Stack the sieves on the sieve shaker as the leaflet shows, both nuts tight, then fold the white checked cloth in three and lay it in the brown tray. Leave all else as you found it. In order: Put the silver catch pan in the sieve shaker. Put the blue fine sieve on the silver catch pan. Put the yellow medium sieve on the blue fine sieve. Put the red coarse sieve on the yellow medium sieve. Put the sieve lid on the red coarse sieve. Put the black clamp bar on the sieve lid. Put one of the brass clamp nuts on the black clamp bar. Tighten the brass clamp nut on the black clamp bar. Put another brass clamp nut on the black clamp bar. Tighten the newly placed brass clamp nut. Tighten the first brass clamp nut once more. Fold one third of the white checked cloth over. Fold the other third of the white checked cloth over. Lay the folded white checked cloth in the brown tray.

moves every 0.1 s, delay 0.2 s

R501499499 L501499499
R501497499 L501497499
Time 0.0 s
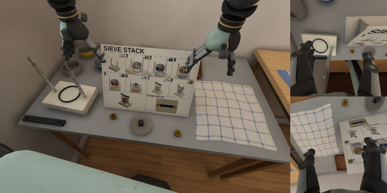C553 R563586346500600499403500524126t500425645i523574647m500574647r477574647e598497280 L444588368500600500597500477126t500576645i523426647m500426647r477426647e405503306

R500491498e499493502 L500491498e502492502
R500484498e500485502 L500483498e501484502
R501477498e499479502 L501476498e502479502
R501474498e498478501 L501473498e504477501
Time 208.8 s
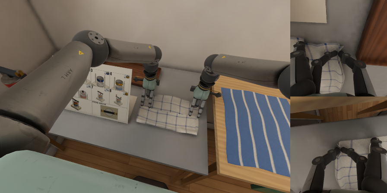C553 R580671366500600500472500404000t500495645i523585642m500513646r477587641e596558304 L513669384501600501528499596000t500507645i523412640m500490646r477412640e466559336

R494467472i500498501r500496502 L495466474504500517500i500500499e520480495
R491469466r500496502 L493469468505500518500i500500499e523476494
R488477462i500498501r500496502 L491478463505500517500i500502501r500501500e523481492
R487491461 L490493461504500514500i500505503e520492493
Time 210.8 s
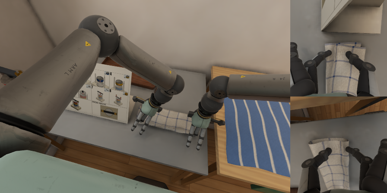C553 R567665324500600500472500404037t500472645i523602630m500526647r477601631e618550291 L501663344461591511528501596037t500528645i523399630m500474647r477398629e475548333

hold
hold
hold
R498497501501512500500t500498500m500502500e499499501 L500498500505489498500t500501500m500498500
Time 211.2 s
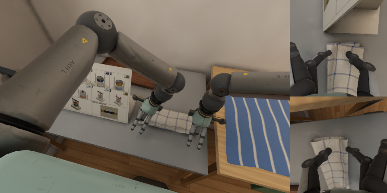C553 R567663324500600499472499404037t500472645i523602629m500527647r477601631e618549290 L501661344461591511528501596037t500529645i523397629m500474647r477397629e474546334

R497496504501524500500t500495500m500505500 L502496502509477495500t500504500m500495500
R496495506501535500500m500504500 L503495503511467489500
R495495507500542501500 L502495504511460485500m500497500
R495496507500544501500e498507502 L502496504508457483500e459504508
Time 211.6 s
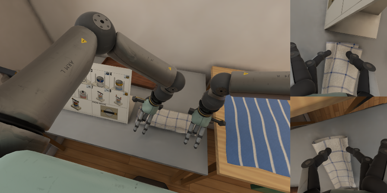C553 R567662325500600500456500410040t500471645i523602629m500528647r477601631e618549291 L502660344462592511512493599040t500529645i523397629m500472647r477398629e473547334

R495497507500545500500e496507504 L502497504506455481500e455505506
R495499506500541500500e496510503 L502499503503459483500
R496502505500536501500e496510504 L502502503501464486500
R497503505500534501500 L503503503500466489500
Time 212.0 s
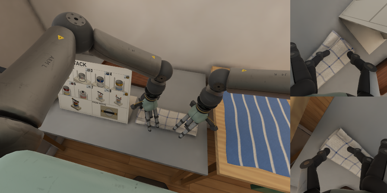C553 R565661328500600500410500456046t500467645i523602629m500531647r477601631e618553291 L504659346482598505448486584046t500532645i523397629m500469647r477398629e455549337

R497503505500531500500 L503503502499469491500
R498502505500527500500 L503502502500473495500
R498502503500522500500 L501502501500478498500
R499500501501513500500 L501500500500487500500
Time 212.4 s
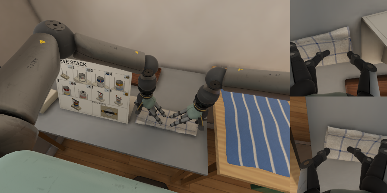C553 R564662331500600500400500506046t500467645i523602629m500531647r477601631e616557292 L506661348498600501412498547046t500532645i523397629m500469647r477398629e443554337

hold
hold
hold
R499501499 L500501500
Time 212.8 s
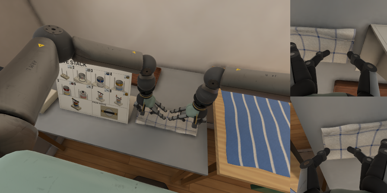C553 R563663332500600501404500527046t500467645i523602629m500531647r477601631e616559292 L506661348499600500404499527046t500532645i523397629m500469647r477398629e442556337

R500509500499500500500 L501509500500500499500
R502517501 L502517500
R502519500 L501519500
R500516499 L501516500
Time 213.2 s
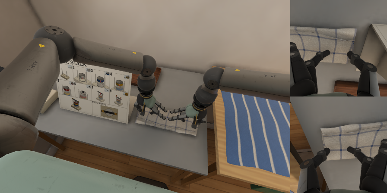C553 R564665332500600500404500527046t500467645i523602629m500531647r477601631e616560293 L507663348500600500404500527046t500532645i523397629m500469647r477398629e442558337

R500511499 L500510499
R500506499 L499506498
R500505499
R500504499m500501501 L499504499
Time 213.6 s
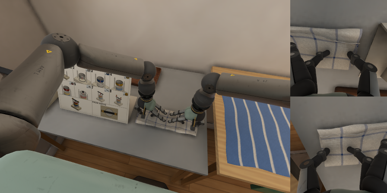C553 R564671332500600500404500527046t500467645i523602629m500530646r477601631e615563293 L507669349500600500404500527046t500532645i523397629m500469647r477398629e444562337

Lt500501500
Rm500502501
L499503499
hold
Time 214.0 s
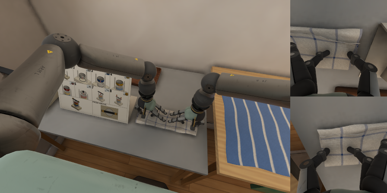C552 R564671333500600500404500527046t500467645i523602629m500530646r477601631e615564294 L508669349500600500404500527046t500533644i523397629m500469646r477398629e444562338

hold
R500503499 Lt500497500m500503500
Rt500500501 Lt500496500m500505500
R500502499m500503501
L499502498t500496500m500505500
Rt500500501 Lt500496500
Rm500502501 Lm500505500
Lt500496500
R499502499 Lm500505500
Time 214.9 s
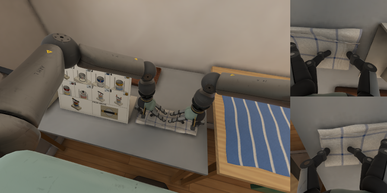C553 R564671333500600500404500527046t500468645i523602629m500531646r477601631e615563293 L507669349500600500404500527039t500530644i523397629m500472647r477398629e444562338

Lt500496501m500505500
Lm500505500
L499503499t500496501m500506500
Rt500499500 L499503499t500495500m500506500
Lt500495500m500506500
L499502499t500495500m500507499
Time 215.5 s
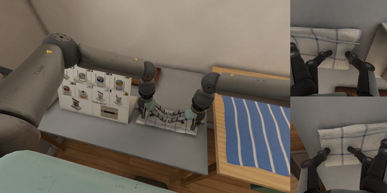C553 R564671333500600500404500527046t500468645i523602629m500531647r477601631e615563293 L507669349500600500404500527033t500526645i523397629m500475647r477398629e444562338

Lt500495500m500507499
Rt500499500 Lt500495500m500507499
L499503499t500495500m500506500
Lt500495500m500505500
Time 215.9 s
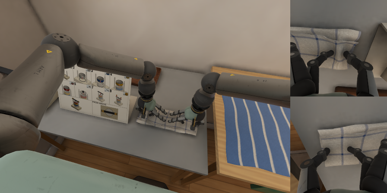C553 R564671333500600500404500527046t500467645i523602629m500531647r477601631e615563293 L507669349500600500404500527023t500521645i523397629m500481647r477398629e444562338

Lt500496500m500506499
L499502498t500496500m500507499
Rt500500499 Lt500495500m500504499
R500503499 Lt500497499m500507498
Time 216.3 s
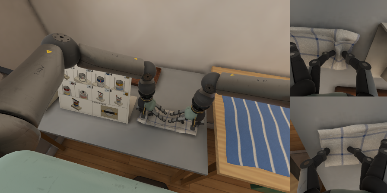C552 R564671333500600500404500527046t500467645i523602629m500531647r477601631e615563293 L508669349500600500404500527015t500517645i523397629m500484647r477398629e444562338

L499503499t500493497i500503502m500514494r500504503
R500502498t500499500 Lt500489495i500506505m500521490r500506505
Rt500502500m500497500r500502498 Lt500489496i500506505m500520491r500506505
Rt500504501m500495500 Lt500492497i500506505r500506505
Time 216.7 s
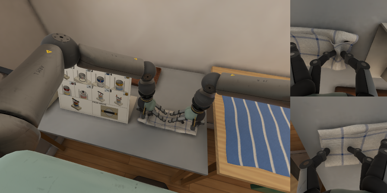C553 R564671333500600500404500527046t500467644i523602629m500531647r477601631e615564293 L508669349500600500404500527009t500513644i523398630m500487647r477399630e444562338

Li500506505r500506505
R500503498t500504501 L497502499i500507505r500507505
Rt500504500m500495500 Li500507505r500507504
Rt500505500m500494500
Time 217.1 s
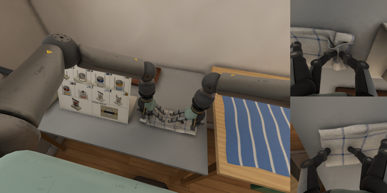C553 R564671333500600500404500527045t500470645i523602629m500532647r477600631e615563293 L508670349501600500404501527002t500509642i523405636m500490645r477406636e444562337

R500502498t500505500m500498500 L498503499i500504502r500505503
Rt500505500m500499500 Li500502501r500507504
Rt500505500 Li500502501r500507504
R500503498t500505500 Li500504502
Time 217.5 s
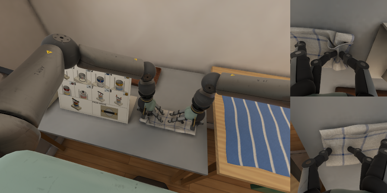C553 R564670333500600500404500527041t500473645i523602629m500532647r477600631e615563293 L508670349501600500404501527002t500509642i523412641m500490645r477413641e444562337

Rt500505500m500499500
Rt500505500 Lr500502501
Rt500505500 Li500503501
R500502499m500499500 Li500503501
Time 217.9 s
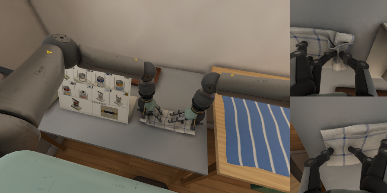C553 R564671333500600500404500527038t500478645i523602629m500533647r477600631e615564293 L508670349501600500404501527002t500509642i523416642m500490645r477419644e444562338

Rt500504500 Li500503501
Rt500504500m500499500 Li500503501
R500503498t500504500m500499500
Rt500504501 L497502499
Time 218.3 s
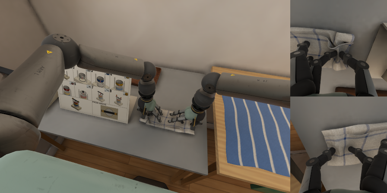C553 R564671333500600500404500527034t500483645i523602629m500534647r477600631e615564293 L508670349501600500404501527002t500509642i523420644m500490645r477421645e444562338

Rt500504501
R499502499t500504500m500499500
Rt500505500m500499500 L498503499
Rt500505500
Rt500504500
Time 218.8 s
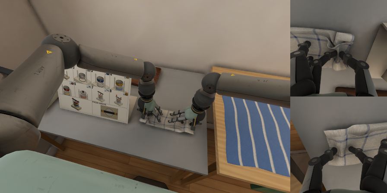C553 R564671333500600500404500527030t500487645i523602629m500535647r477600631e615563293 L508670349501600500404501527002t500509642i523422645m500490645r477421645e443562338

Rt500504500
Rt500504500
Rt500504501
R499503498t500504501 L498502499
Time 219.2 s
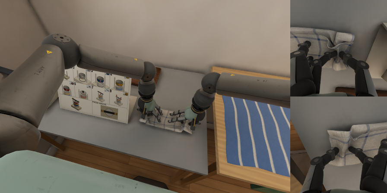C553 R564671333500600500404500527024t500493645i523602629m500534647r477600631e615564293 L508670349501600500404500527002t500509642i523422645m500490645r477421645e443562338

Rt500501499m500496499
Rt500505497i500497503m500487498r500500499
R500502498t500509495i500494505m500480496r500497503 L498503499
Rt500510495m500479495r500494505
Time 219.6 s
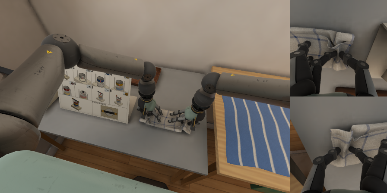C553 R564671333500600500404500527020t500497645i523602629m500535647r477600631e615564293 L508670349501600500404500527002t500509642i523422645m500490645r477421645e444562338

Rt500509496i500494505m500481495r500494505
Rt500507497i500494505m500483495r500494505
Ri500493505m500484496r500495504
hold
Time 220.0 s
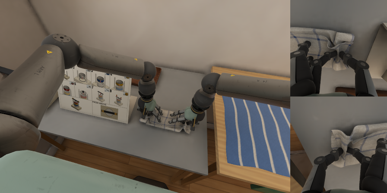C553 R564671333500600500404500527005t500504641i523597634m500526645r477596635e615564293 L508670349501600500404501527002t500509642i523422645m500490645r477421645e444562337

Rt500505498r500498501
R501492498i500495503 L497494499
R501477498i500495503m500483495r500498501 L497478499
R501462501i500495503r500496502 L498462502
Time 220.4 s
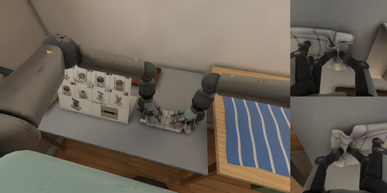C553 R564671333499600500404499527002t500505641i523589639m500525645r477589640e615564293 L508670349501600500404501527002t500509642i523422645m500490645r477421645e444562337

R502452504i500496502r500496503e503487500 L499451505t500493497e498469501
R503452512499500499500r500496502e493459505 L501452514500501501500e504461500
R505459525i500498501e482446512 L503458529e511466499
R506470539500501499500i500498501r500500499e476464514 L504472542e517480499
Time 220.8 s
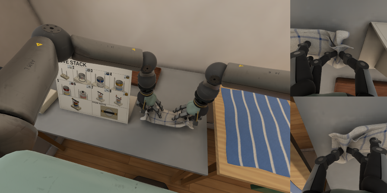C553 R564657334500600500404500527002t500505642i523584643m500524645r477586642e617558291 L508656349501600500404501527001t500509642i523422645m500490646r477421645e441554337

R506484547i500498501r500498501e473488516 L504485550500501500500
R508493551500501500500i500498501r500496502e468500519 L505494553m500518492
R508497551500501500500e463504520 L506498553500501501500
R507498546500501499500i500498500 L505499548
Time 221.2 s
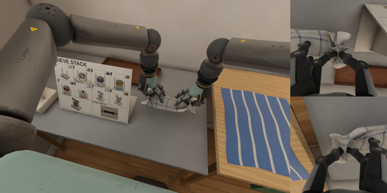C553 R565644347500600500404500528002t500505642i523582644m500524645r477584642e608543297 L510644363500600500404500528001t500509642i523422645m500490646r477421645e447544338

R506498538501501499500r500498501 L503498540
R504498525i500498501 L501498527501501500500
R503498510 L500498511
R502499501
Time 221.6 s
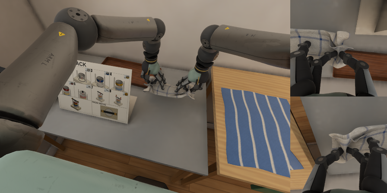C553 R568644369500600499404500529002t500505642i523579644m500524645r477580645e593545304 L513643386500600499404500529001t500509643i523422645m500490646r477421645e463546336

L498498499t500492497
hold
hold
hold
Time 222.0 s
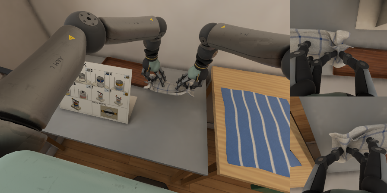C553 R569644372500600499404500529002t500505642i523578645m500524645r477579645e590546305 L513643390500600499405500530001t500509643i523422645m500490646r477421645e467547335

hold
B503502500
Rm500484495 Lm500519491 B509509500
B518518499
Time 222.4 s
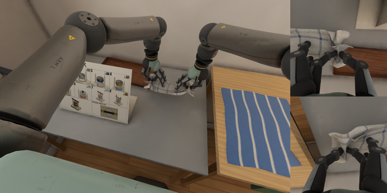C553 R569644372500600499404500529002t500505642i523578645m500524645r477579645e590546305 L514643390500600499405500530001t500509643i523422645m500490646r477421645e467547335

B527527499
B534534499
B540539499
B544543499
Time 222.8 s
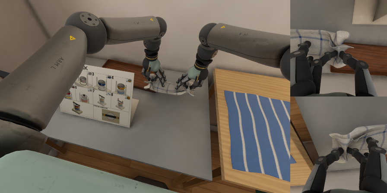C552 R568644373500600500404500529001t500505642i523578645m500524645r477579645e588546307 L513642391500600500405500530001t500509643i523422645m500490646r477421645e466548337

B545544499
B544544499
B542541499
B538538499
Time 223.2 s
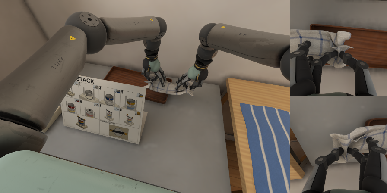C553 R569644372500600499404500529001t500505642i523578645m500524645r477579645e590546305 L514643390500600499405500530001t500509643i523422645m500490646r477421645e467548335

B532532500
B525525500
B518517500
B510509499
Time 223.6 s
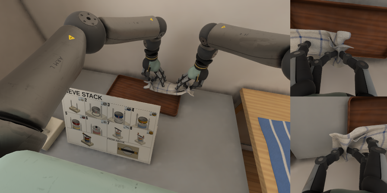C553 R569644372500600499404500529001t500505642i523578645m500524645r477579645e589545306 L514643389500600499405501530001t500509643i523422645m500490646r477421645e466547336

hold
hold
hold
hold
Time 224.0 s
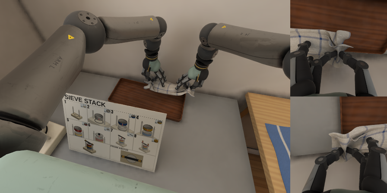C553 R569644371500600499404500529002t500505642i523578645m500524645r477579645e591545304 L514643389500600499405500530001t500509643i523422645m500490646r477421645e467547334

hold
R499500500 L499500500500500500500
hold
Rm500484495
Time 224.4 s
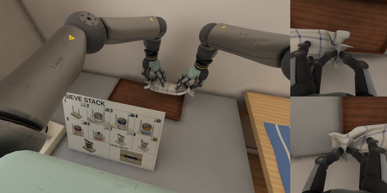C553 R569644372500600500404500529002t500505642i523578645m500524645r477579645e590546305 L514643390500600499405500530001t500509643i523422645m500490646r477421645e467547335

hold
hold
hold
hold
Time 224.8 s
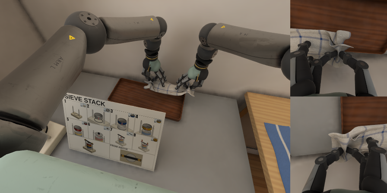C553 R568644372500600500404500529001t500505642i523578645m500523645r477579645e590546305 L514643390500600499405500530001t500509643i523422645m500491646r477421645e467547335

R486499496 L484499496
R470498494 L469498494
R458498494 L457497493
R453499493 L451499493
R453505493 L452505493500499500500
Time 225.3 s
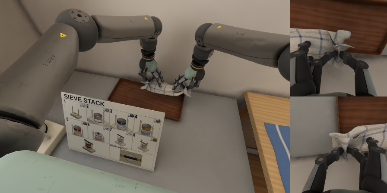C553 R562644371500600500404500529001t500505642i523578645m500523645r477579645e587546306 L507643389500600500405500530001t500509643i523422645m500491646r477421645e459546336

R457514493500499500500 L456512493
R466526495 L465525494
R477536497m500484495 L475535495e487517500
R488539497 L486539496e499519502
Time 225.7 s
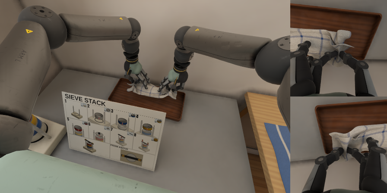C553 R543646369501600499404501529001t500505642i523578645m500523645r477579645e577549309 L488645386500600500404500530001t500509643i523422645m500491646r477421645e439545337

R497536498 L495535498
R502529499 L500529499
R502523499 L501523498
R502512499 L500512498
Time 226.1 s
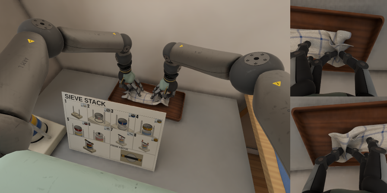C553 R536662368501600499404501529001t500505642i523578645m500523645r477579645e569559309 L481661385500600499404500530001t500509643i523422645m500491646r477421645e437553336

R501503498501500500500
hold
hold
hold
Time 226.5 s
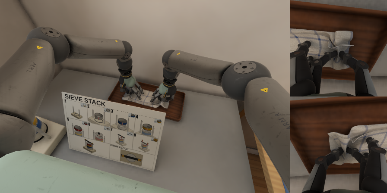C553 R536669369500600500404500528001t500505642i523578645m500523645r477579645e567564309 L481667385500600500404500530001t500509643i523422645m500491646r477421645e438557337

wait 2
R501500498
hold
Rt500502498i500502499m500486496r500502499 Lt500494497i500498499m500515493r500498499
Rt500486502i500512493m500495498r500511494 Lt500506500i500489495m500500498r500489494
Rt500474503i500514492m500505501r500515491 Lt500519502i500482490m500484501r500486492
Rt500471503i500518488m500510502r500519487 Lt500523502i500483489m500478501r500482488
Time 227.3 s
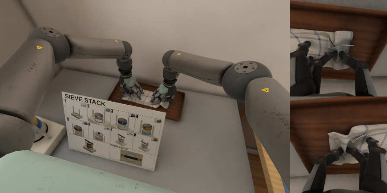C553 R536669369500600500404500529001t500504642i523578645m500523645r477579645e567564309 L481667386500600500404500530001t500509643i523422645m500491646r477421645e438557337

Rt500471501i500513491m500511502r500515489 Lt500523501i500485489m500476501r500486489
Rt500481500i500511492r500510492 Lt500520501m500482500r500492494
Rt500486500m500503500 Lt500515500m500487499r500496496
Rt500491500m500501500 Lt500511500m500493500r500496496
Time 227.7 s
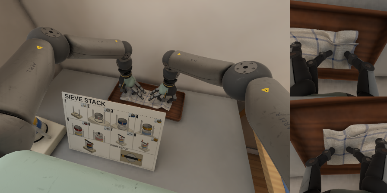C553 R536669369501600500404500529034t500477645i523596634m500529647r477598633e567564309 L481667385500600500404500530037t500527644i523403633m500473647r477402633e438557337

Lt500499500m500503500r500498498
Rt500499500 Lt500489499i500503502m500515498r500503502
Rt500502500 Lt500483498i500506505m500522496r500506505
Rm500496499 Lt500484498i500508507m500520496r500506505
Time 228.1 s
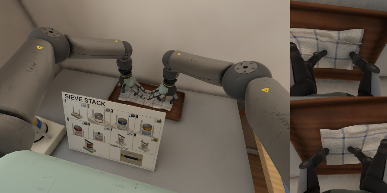C553 R536669369501600500404500529050t500464645i523602630m500532647r477601631e567564309 L481668385500600500404500530058t500538644i523397629m500462646r477398629e438557337

R501500498t500506499i500498502m500490498r500499500 L501500499t500503501i500497498m500493502r500496497
R501501498t500509498i500494505m500486497r500496504 Lt500509502i500495496
Rt500507499m500491499r500493505 Lt500512502m500487503
R501501499i500494505m500496500r500495504 Lt500510502i500496496r500499499
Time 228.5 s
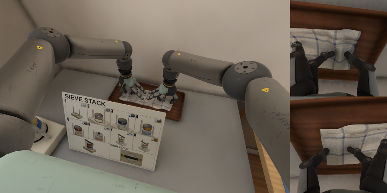C553 R536669369501600500404500529047t500465645i523602630m500530646r477601631e567564309 L480668385500600500404500530024t500524643i523405636m500483643r477403634e438557337

Rt500503500i500494505r500496503 Lt500508501i500497497
R500501498i500497502m500501501 Lt500507501i500497497
Rt500501501i500501499r500502498
Rm500502501r500504497
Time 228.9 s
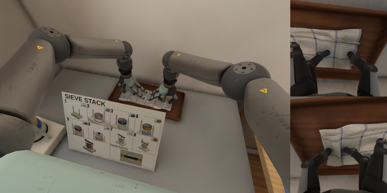C553 R536670369500600500404500529030t500472644i523596635m500520645r477594637e567564309 L481667386500600500404500530046t500533645i523400632m500469646r477398629e438557337

Ri500502499r500503497 Lt500503501
Ri500501499r500502498 Li500496496
Ri500501499r500502498
Ri500502498r500503498 Lt500502500
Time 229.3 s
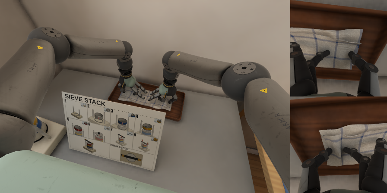C553 R536670369501600500404500529029t500473644i523595635m500520645r477595636e567564309 L481667386500600500404500530049t500536645i523400632m500469646r477398629e438557337

R500500498i500503497r500503498 L500500498t500501500
Ri500503498
R501501498r500501499 L499500499
R502501498i500501499r500501499 L498500499t500500501
